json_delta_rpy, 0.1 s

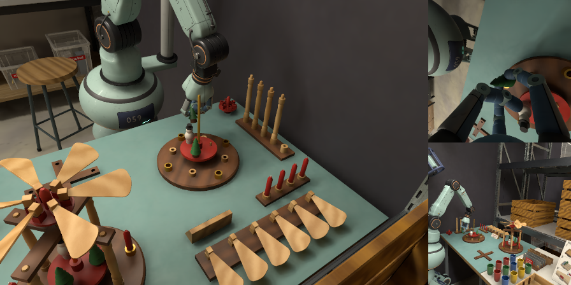R 288 107 909, -38 0 -92, 92 -11 -38, 28, tips 0 28 102, 17 8 146, -16 8 146. Base. Camera 1016 -296 1432, -65 44 -62, 54 84 4

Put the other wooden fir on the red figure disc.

{"arm": {"position": {"x": 11.5, "y": 6.1, "z": 3.7}, "rotation": {"roll": -1.1, "pitch": 2.2, "yaw": 6.2}, "grip": 0.09}}
